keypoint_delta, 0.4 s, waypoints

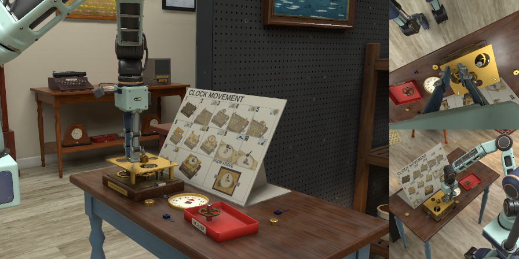R -165 276 1077, 0 100 1, -49 -1 87, 23. Base. Camera 395, 0 19 98, 100 -1 0

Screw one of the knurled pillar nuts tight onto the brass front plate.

R500507501498501504503501495 B500500500
